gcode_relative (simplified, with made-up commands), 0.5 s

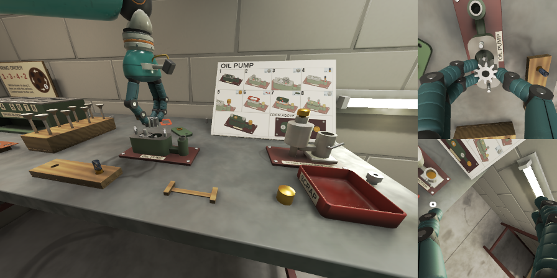R 475 -410 1133, 53 -20 -82, 52 -70 50, 126, tips 0 -75 146, 12 74 147, -12 74 147. L 557 145 931, 0 1 -100, -92 40 1, 23, tips 0 20 145, 12 -21 146, -12 -20 146. Base. Camera 198 -2 1021, 92 -1 -39, -2 -100 0

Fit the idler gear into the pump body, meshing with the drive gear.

T2 G91 G1 X2.7 Y-3.6 Z-19.2 A0.2 B0.0 C-0.7 S8.2
